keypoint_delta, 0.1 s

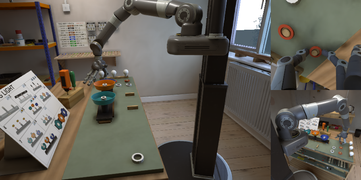R -294 434 1376, 0 100 0, -73 0 -68, 40, tips 0 -34 177, 30 121 160, 0 30 179, -30 125 157. Base. Camera 476, -1 35 94, 100 3 0

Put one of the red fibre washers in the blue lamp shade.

R500503500488500489512500511t500507498i500501498m500489496r500497503 B500500500
